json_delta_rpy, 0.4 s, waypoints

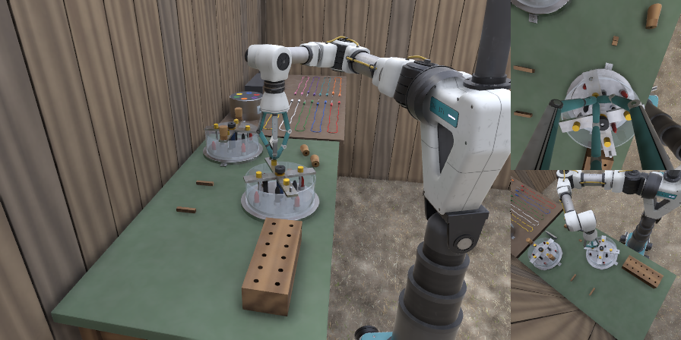R 408 -327 135, 0 0 -100, -85 53 0, 0, tips 0 -5 200, 6 4 200, -7 4 199. Base. Camera 489 738 625, -2 -89 -45, -100 3 -2

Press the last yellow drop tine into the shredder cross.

{"arm": {"position": {"x": 1.7, "y": -0.5, "z": -5.9}, "rotation": {"roll": -0.1, "pitch": -0.1, "yaw": 0.0}, "thumb": {"thumb_x": 0.0, "thumb_y": 6.8, "thumb_z": -2.1}, "index": {"index_x": -7.9, "index_y": -5.3, "index_z": -2.5}, "middle": {"middle_x": 6.7, "middle_y": -4.6, "middle_z": -1.8}}, "base": {"forward": 0.1, "left": -0.1, "turn_left": 0.0}}
